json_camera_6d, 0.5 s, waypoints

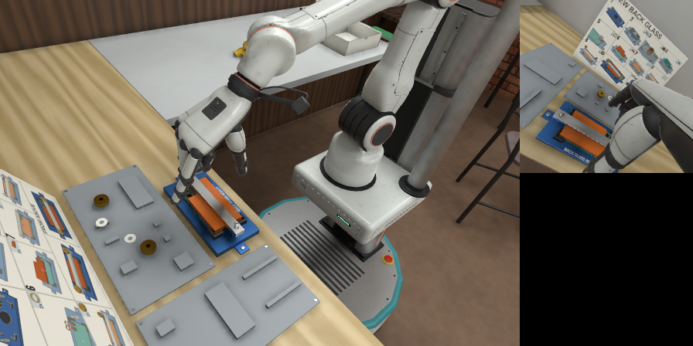R -102 19 740, -12 72 68, -78 35 -51, 97, tips 21 -14 176, 22 146 177, 9 62 108, -14 57 94, -31 55 84. Base. Camera 616, 12 -73 -67
{"arm": {"position": [-0.102, 0.019, 0.740], "rotation": [0.613, 0.592, -0.523, -0.781, 0.355, -0.513], "gripper": 0.097, "thumb": [0.021, -0.014, 0.176], "index": [0.022, 0.146, 0.177], "middle": [0.009, 0.062, 0.108], "ring": [-0.014, 0.057, 0.094], "little": [-0.031, 0.055, 0.084]}, "base": [0.000, 0.000, 0.000]}

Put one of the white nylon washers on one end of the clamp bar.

{"arm": {"position": [-0.110, 0.021, 0.736], "rotation": [0.633, 0.585, -0.507, -0.764, 0.364, -0.532], "gripper": 0.079, "thumb": [0.021, 0.001, 0.177], "index": [0.022, 0.133, 0.178], "middle": [0.009, 0.062, 0.106], "ring": [-0.014, 0.057, 0.094], "little": [-0.030, 0.055, 0.085]}, "base": [0.000, 0.000, 0.000]}
